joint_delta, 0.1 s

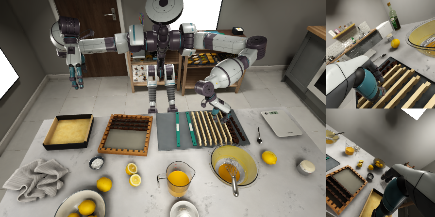R joints 98 84 -32 117 -94 93 -150, 572 -476 364, 1 -1 -100, 100 0 1, 119, tips 21 -14 152, 30 130 154, 6 130 155. L joints 134 47 -113 113 69 -106 137, 699 286 82, 1 5 -100, -27 -96 -5, 15, tips 21 -41 153, 30 -76 155, 6 -76 155. Torso joints 424. Base. Camera 1414 -140 913, -71 8 -70, 10 99 0

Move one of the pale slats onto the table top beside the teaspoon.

R495503497501500494500500i500500500m500500500 L500519492482533491541499t500500500i500500500m500500500 T503 B500500500
